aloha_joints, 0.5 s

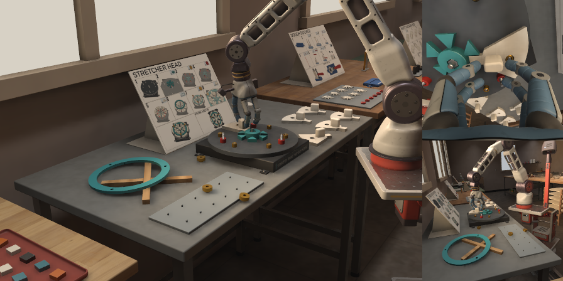R joints 15 25 109 -9 52 55, 763 -155 89, -12 -10 -99, 45 -89 3, 42, tips 18 -28 147, 18 30 146, -18 25 146, -18 -25 146. Torso joints 373. Base. Camera 771 1427 584, 7 -94 -34, -100 -7 -2
[0.254, 0.440, 1.898, -0.163, 0.905, 0.958, 0.33, 0.018, -0.028, 0.147, 0.018, 0.030, 0.146, -0.018, 0.025, 0.146, -0.018, -0.025, 0.146, 0.373, 0.000, 0.000, 0.000]

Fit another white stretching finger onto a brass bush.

[0.306, 0.373, 1.913, -0.167, 0.947, 0.876, 0.31, 0.018, -0.028, 0.147, 0.018, 0.028, 0.147, -0.018, 0.027, 0.147, -0.018, -0.028, 0.147, 0.373, 0.000, 0.000, 0.000]
